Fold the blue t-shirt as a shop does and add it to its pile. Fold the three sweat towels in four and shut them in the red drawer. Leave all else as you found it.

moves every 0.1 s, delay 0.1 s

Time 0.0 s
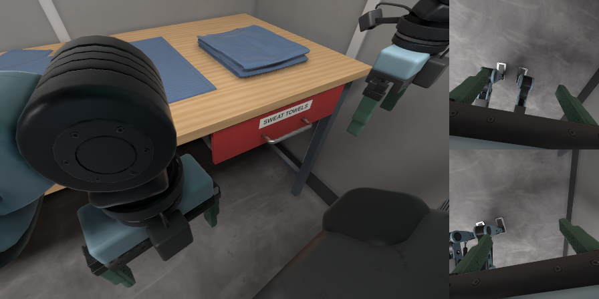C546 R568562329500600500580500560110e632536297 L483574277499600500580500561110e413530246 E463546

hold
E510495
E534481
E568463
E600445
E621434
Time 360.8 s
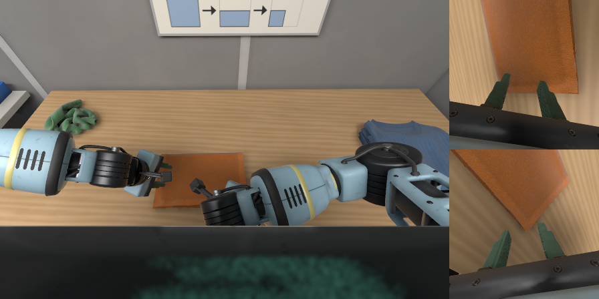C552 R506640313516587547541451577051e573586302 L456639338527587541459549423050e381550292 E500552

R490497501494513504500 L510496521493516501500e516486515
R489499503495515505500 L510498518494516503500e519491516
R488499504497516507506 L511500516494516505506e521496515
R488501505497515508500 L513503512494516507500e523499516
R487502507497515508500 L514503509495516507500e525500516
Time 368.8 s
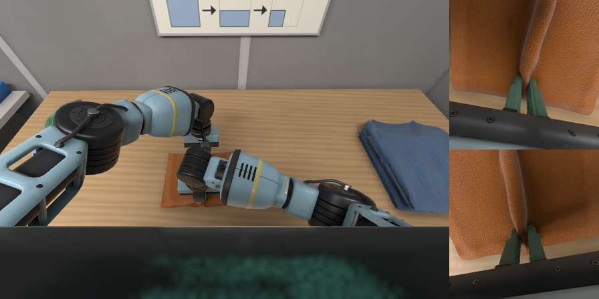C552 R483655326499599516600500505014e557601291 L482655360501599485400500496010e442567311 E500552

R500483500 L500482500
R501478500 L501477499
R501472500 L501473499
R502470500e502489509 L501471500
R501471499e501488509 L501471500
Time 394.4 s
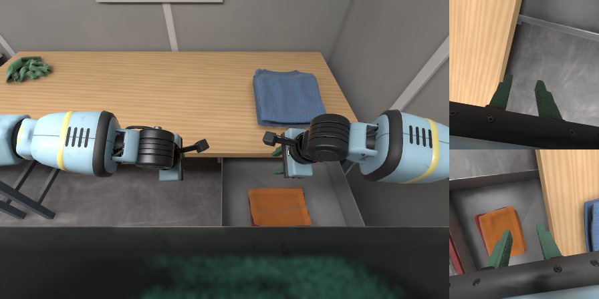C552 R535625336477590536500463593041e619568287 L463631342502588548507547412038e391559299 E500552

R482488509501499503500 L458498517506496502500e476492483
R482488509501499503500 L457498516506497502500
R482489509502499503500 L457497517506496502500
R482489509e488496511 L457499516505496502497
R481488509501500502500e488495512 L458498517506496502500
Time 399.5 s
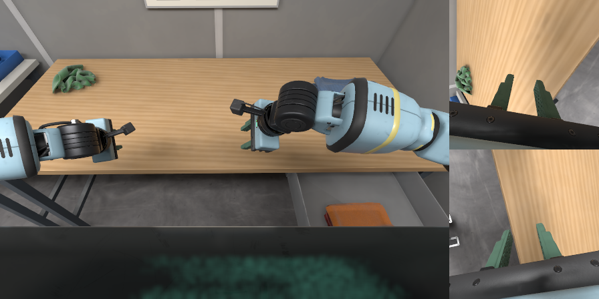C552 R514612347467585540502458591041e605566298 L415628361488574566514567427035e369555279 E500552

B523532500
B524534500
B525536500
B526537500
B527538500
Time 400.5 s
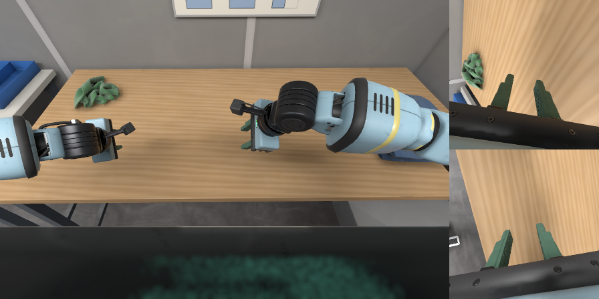C552 R514612347467585540502458591041e605566298 L415628361488574566514567427035e370555279 E500552

B528540500
B528539500
B528539500
B527538500
B527537500
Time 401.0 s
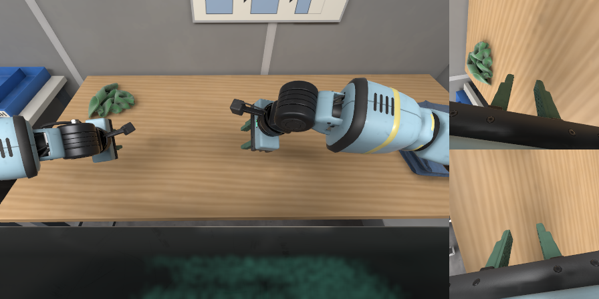C552 R514612347467585540502458591041e603566299 L415628361488574566514567427035e367555280 E500552

B526536500
B525535500
B524534500
B523533500
B521531500
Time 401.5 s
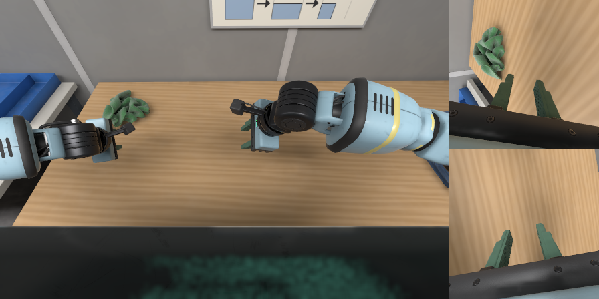C552 R514612347467585540502458591041e605566298 L415628361488574566514567427035e370555279 E500552

B520529500
B519526500
B518524500
B516522500
B514520500
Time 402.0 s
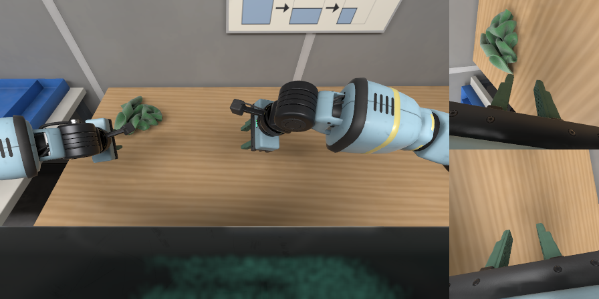C552 R514612347467585540502458591041e604566299 L415628361488574566514567427035e368555279 E500552

B512518500
B510515500
B509513500
B507510500
B505507500
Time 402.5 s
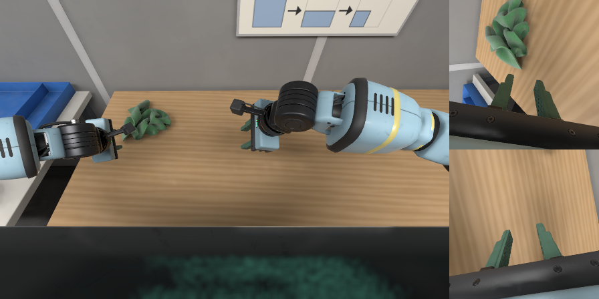C552 R514612347467585540502458591041e605566298 L415628361488574566514567427035e369555279 E500552

B503504500
hold
hold
hold
hold
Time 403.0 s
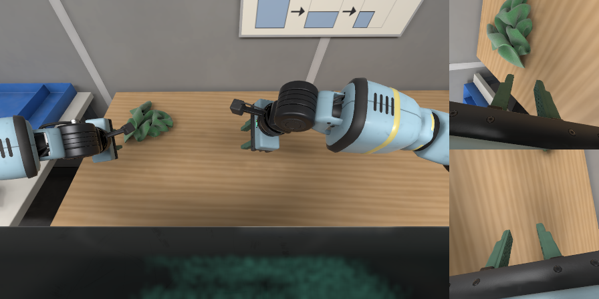C552 R514612347467585540502458591041e605566298 L415628361488574566514567427035e369555279 E500552

hold
L498504505502498498500
L497509509504496496500
L496514514506493493500
L494517519508491491500
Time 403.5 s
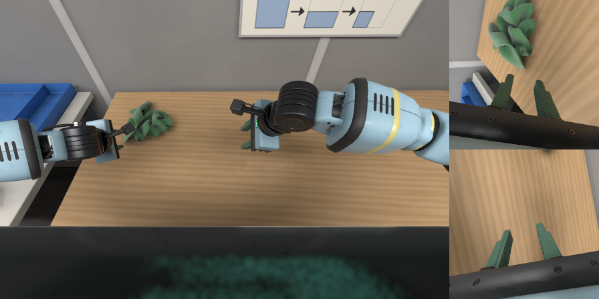C552 R514612347467585540502458591041e605566298 L414632365488571569522570432035e370558279 E500552

L493519520508491490500
L493519520508491490500
L493518520509490490500
L493518520509490490500
L493518520509491490500
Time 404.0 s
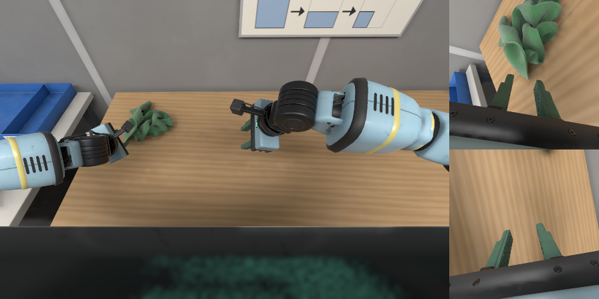C552 R514612347467585540502458591041e605566298 L410642376487562577547572449035e375569282 E500552

L493519519508491491500
L495519514505494495500e513515507
L497516510e511509507
L498512507
L498509504
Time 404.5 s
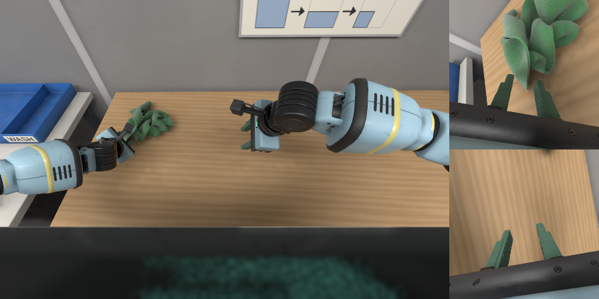C552 R514612347467585540502458591041e605566298 L408651383485557581557572459035e381577284 E500552

L499505502
hold
L500500500
hold
L500500501
L499501504
L497501508
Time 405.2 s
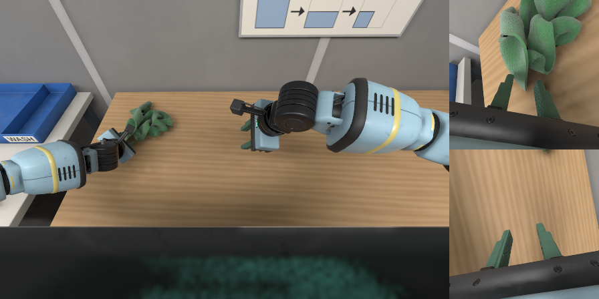C552 R514612347467585540502458591041e605566298 L407652384486557581557572459035e383578285 E500552

L497501510
L497501511
L497500510
L496500509
L498500506
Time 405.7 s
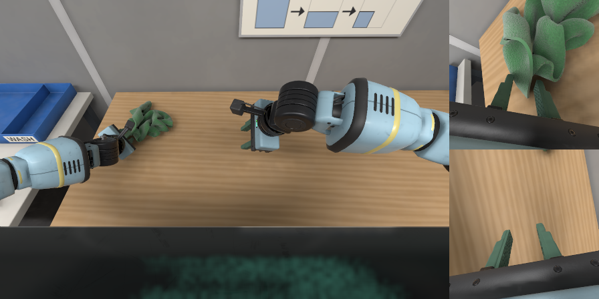C552 R514612347467585540502458591041e605566298 L406653389485557581557572459035e386578288 E500552

hold
hold
hold
L498500501500500500497
L496501501500500500495
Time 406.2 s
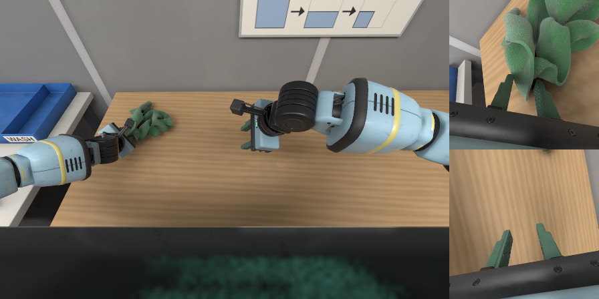C552 R514612347467585540502458591041e605566298 L405653391486557581557572459032e386579288 E500552

L495501501
L494501501
hold
hold
hold
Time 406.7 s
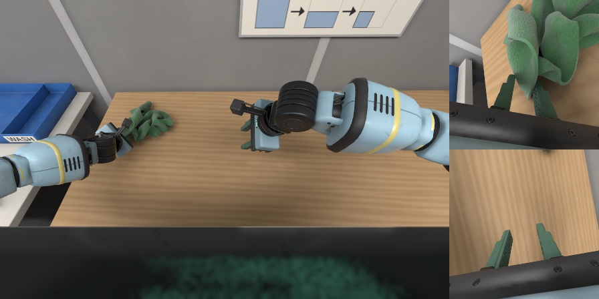C552 R514612347467585540502458591041e605566298 L403653391486557581557572459030e386579288 E500552

L500500500500500500492
hold
hold
hold
L500500500500500500493
hold
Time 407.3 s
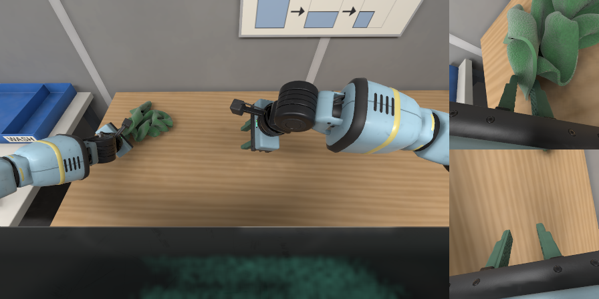C552 R514612347467585540502458591041e605566298 L403653391485557581557572459015e386579288 E500552

hold
hold
L500500500500500500494
hold
hold
hold
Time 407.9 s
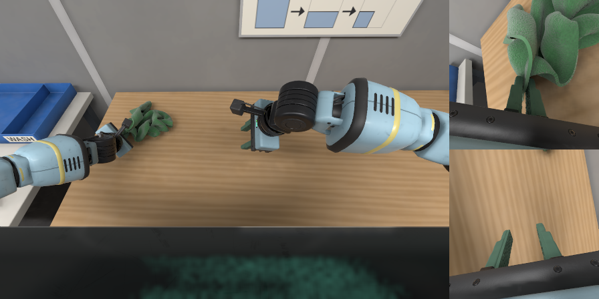C552 R514612347467585540502458591041e605566298 L403653391485557581557572459007e386579288 E500552

L500500500500500500495
hold
hold
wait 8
L501497499499502502500
L502493499497504505500
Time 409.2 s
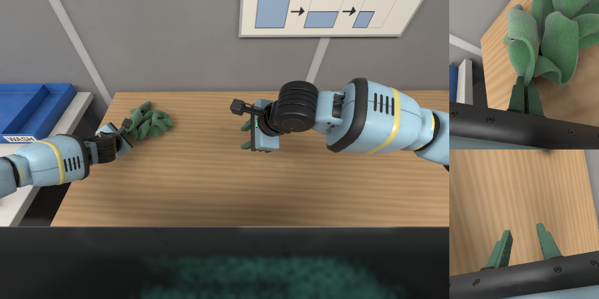C552 R514612347467585540502458591041e605566298 L403653391486557581555572458003e386578288 E500552

L502489499495505508500
L502487499494507510500
L502485498494508512500
L502485498494508512500
L501485498493508512500
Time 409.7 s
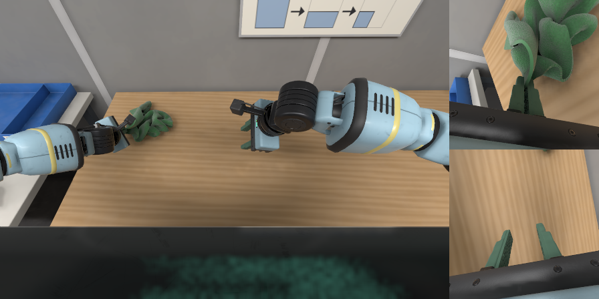C552 R514612347467585540502458591041e605566298 L404645390484563576535576445003e384569290 E500552

L501485498493508512500e500477508
L502485498494508512500
L503485499494508511500
L502486499493508511500
L503484498493507511500
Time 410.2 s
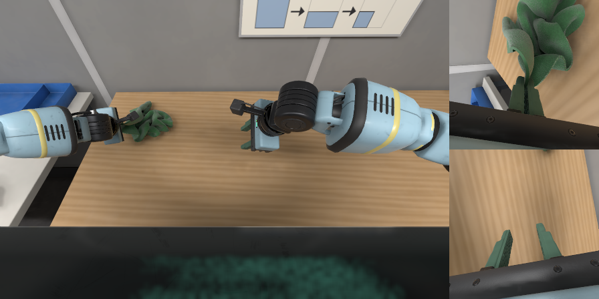C552 R514612347467585540502458591041e605566298 L406636389481568570507572431003e384558294 E500552

R500500498499499503500 L506479494493505509500
R501499495498497507500 L509473491493502506500
R502498493498496509500 L511470489493499504500
R502498493498496509500 L512469488493498503500
R501498493498496509500 L513468488493498502500e501476501
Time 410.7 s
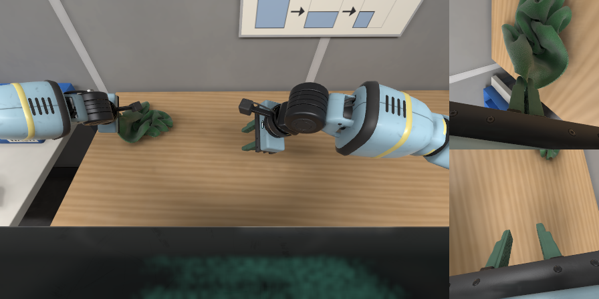C552 R515611344455582536502461592041e610568294 L410623384475574563499564424003e383547295 E500552

R501499493498496510500 L512467488493498502500e502476501
R502499493498496510500 L513467488493498503500e503478501
R502499493498496510503 L513469488493498503500e504480502
R502497493498496510500 L513468488493498503500e505480502
R502498493497496510500 L512468488493498502500e506480501
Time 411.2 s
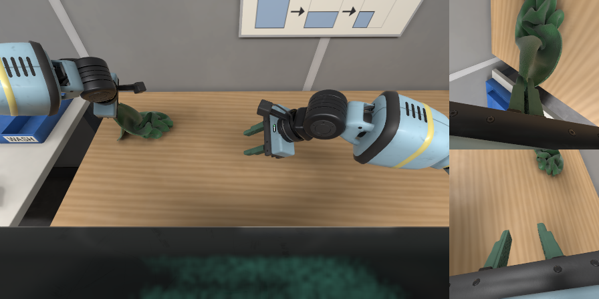C552 R516610340438573529502464593044e617570287 L417605377470580552499554416003e385535295 E500552

R501497493497495509500 L512467488493499502500
R502498493498495509500 L512468487493498503500
R502499493498496510500 L513469487493498503500
R502498494498497510500 L514468488493498503500
R500499495497499510500 L514469487495498503500
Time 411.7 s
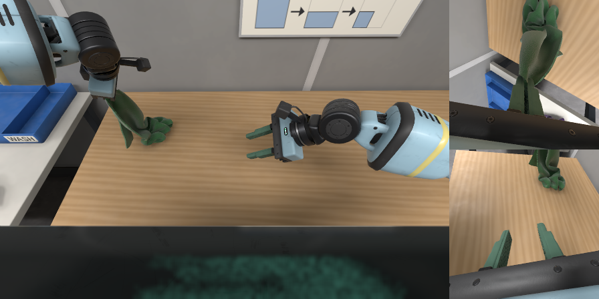C552 R516609337424562521501469595044e622572282 L424588370464584541500543410003e389525296 E500552

R498500496496501510500 L516471485497499502500e509481500
R497500496495502509500 L517472484498499502500
R497500496495502509500 L517471484498499503500
R498501497495502510500 L518471485498499503500
R498500498496502510500 L518471485498499503500
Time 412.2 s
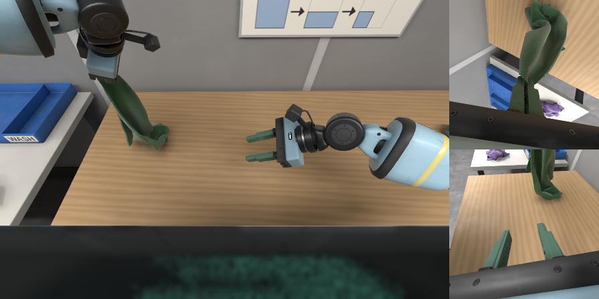C552 R515610335415549519509478597044e623577277 L433572362460584537499540408003e394516296 E500552

R498500497496502509500 L518471484498499502500
R498499497496502509500 L517471484498498502500
R498500497496502510500 L517471485498498503500e515480499
R498500497496502510500 L517472485498499503500
R498500497495502510500 L518472484498499503500e516479496
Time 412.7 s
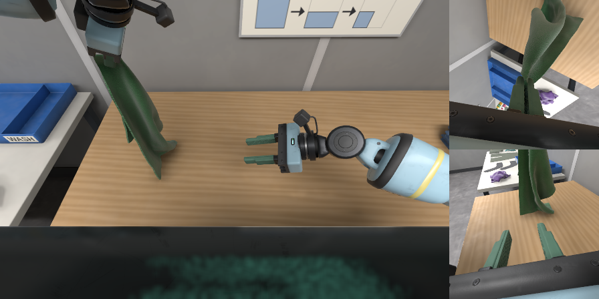C552 R514610332408534519516488598044e623584272 L443556353455583533500537407003e401506295 E500552

R498498498496502510500 L518470484499499502500e519473492
R498500497496502509500 L517471484499499502500e521471490
R498501496495502509500 L516474485498499503500e521473489
R498499498496502508500 L514476488498499502500e520477490
R499500499498501506500 L510483492499499501500e514483491
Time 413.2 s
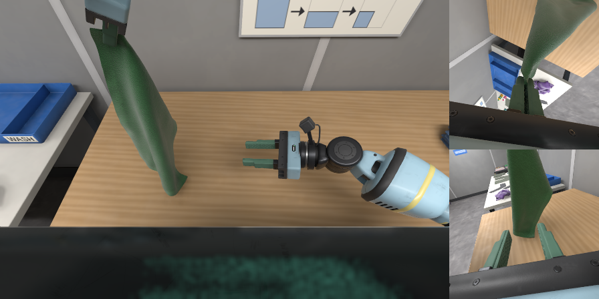C552 R513609332404519521521499598044e621592267 L452541345450581530500535406003e412492290 E500552

L505493496
hold
L499500500499500500500
hold
hold
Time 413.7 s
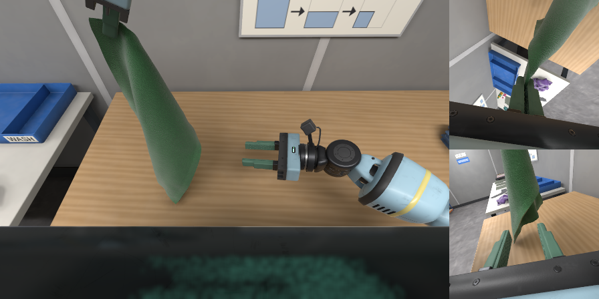C552 R513609331404517520521500598044e620593266 L453539344450582529500534406003e414490289 E500552

hold
hold
hold
hold
hold
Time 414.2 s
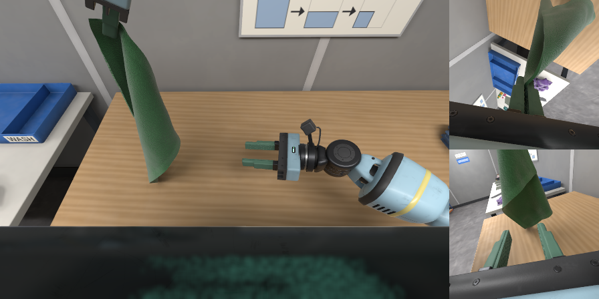C552 R513609331404517520521499598044e620593266 L453539344450581530500534406003e414490289 E500552

hold
hold
hold
hold
hold
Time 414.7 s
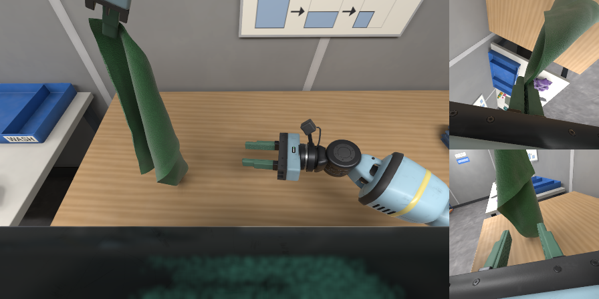C552 R513609331404517520521499598044e620593266 L453539344450581529500534406003e414490289 E500552

hold
hold
hold
hold
hold
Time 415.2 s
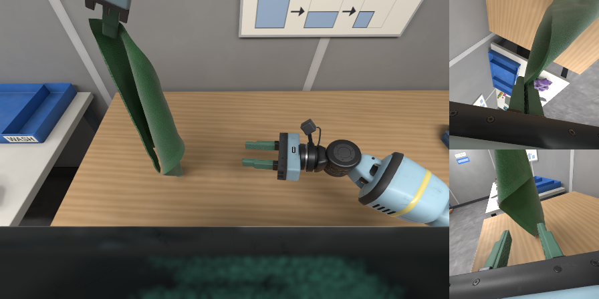C552 R513609331404517520521499598044e620593266 L453539344450581529500534406003e414490289 E500552

hold
hold
hold
hold
hold
